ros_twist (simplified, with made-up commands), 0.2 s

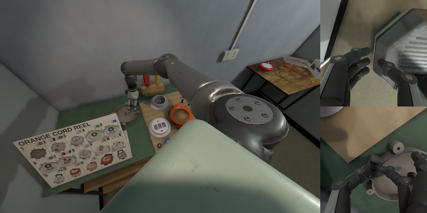R 638 -328 844, -2 8 -100, -57 82 8, 9, tips 0 -14 145, 23 78 145, 0 13 146, -23 78 145. L 121 284 435, 1 -1 -100, 1 -100 1, 13, tips 0 17 145, 23 -15 147, 0 -15 147, -23 -15 147. Base. Head -46 52. Camera 107 -54 1538, 43 -44 -79, -72 -70 0

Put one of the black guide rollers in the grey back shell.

right_twist: {linear: {x: 0.002, y: 0.001, z: 0.000}, angular: {x: 0.00, y: 0.00, z: 0.00}}
right_gripper: {position: 0.000}
right_thumb: {thumb_x: 0.000, thumb_y: -0.018, thumb_z: 0.006}
right_index: {index_x: 0.000, index_y: 0.000, index_z: 0.000}
right_middle: {middle_x: 0.000, middle_y: 0.029, middle_z: 0.012}
right_ring: {ring_x: 0.000, ring_y: 0.000, ring_z: 0.000}
left_twist: {linear: {x: 0.000, y: 0.000, z: 0.000}, angular: {x: 0.00, y: 0.00, z: 0.00}}
left_gripper: {position: 0.014}
left_thumb: {thumb_x: 0.000, thumb_y: 0.000, thumb_z: 0.000}
left_index: {index_x: 0.000, index_y: 0.000, index_z: 0.000}
left_middle: {middle_x: 0.000, middle_y: 0.000, middle_z: 0.000}
left_ring: {ring_x: 0.000, ring_y: 0.000, ring_z: 0.000}
cmd_vel: {linear: {x: 0.000, y: 0.000}, angular: {z: 0.00}}
head: {pan: 0.00, tilt: 0.00}
